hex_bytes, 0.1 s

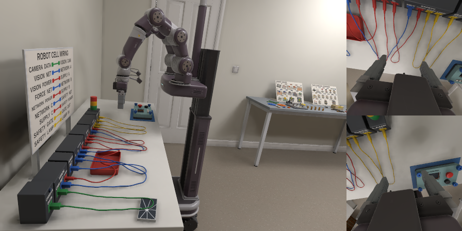R -292 314 1439, -1 100 0, -14 0 99, 94. L -243 318 1144, 0 100 0, -15 0 99, 94. Base. Camera 1322, 3 29 96, 99 -12 0

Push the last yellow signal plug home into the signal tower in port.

done
